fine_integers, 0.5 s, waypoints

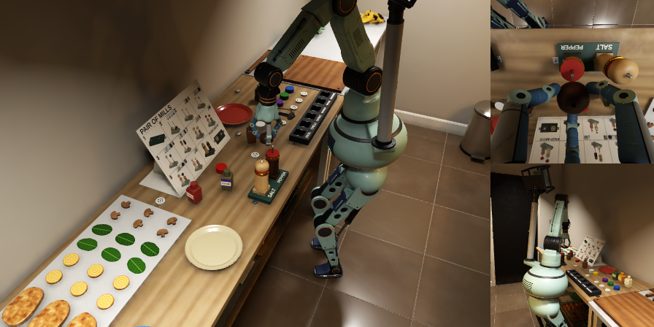R 360 265 189, 0 1 -100, 80 59 0, 46, tips 0 -29 146, 28 16 146, -27 16 146. Base. Camera 377 1540 1088, 4 -78 -63, -100 -4 -1
36013,26483,18871,-14142,-27998,-62,4578,0,-2885,14643,2799,1583,14633,-2722,1620,14609,0,0,0

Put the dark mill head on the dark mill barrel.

35262,26756,18742,-14143,-28001,-72,3081,0,-1919,14344,1483,813,14201,-1420,866,14152,8,17,0
